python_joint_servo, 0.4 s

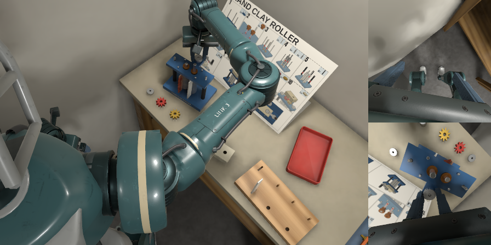R joints 87 52 -97 72 -89 81 -158, 538 -380 161, 0 0 -100, 3 100 0, 27. L joints -1 9 -42 121 1 -105 30, 295 62 21, 17 -3 -99, -21 -98 -1, 110. Torso joints 417. Base. Camera -110 -255 981, 44 -6 -89, -8 -100 3
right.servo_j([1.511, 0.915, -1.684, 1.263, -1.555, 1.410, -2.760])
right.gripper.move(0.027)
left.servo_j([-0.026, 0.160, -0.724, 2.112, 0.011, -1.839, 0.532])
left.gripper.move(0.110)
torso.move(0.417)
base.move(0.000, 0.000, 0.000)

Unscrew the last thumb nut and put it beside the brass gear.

right.servo_j([1.508, 0.920, -1.678, 1.272, -1.566, 1.406, -2.453])
right.gripper.move(0.043)
left.servo_j([-0.027, 0.161, -0.724, 2.114, 0.010, -1.840, 0.532])
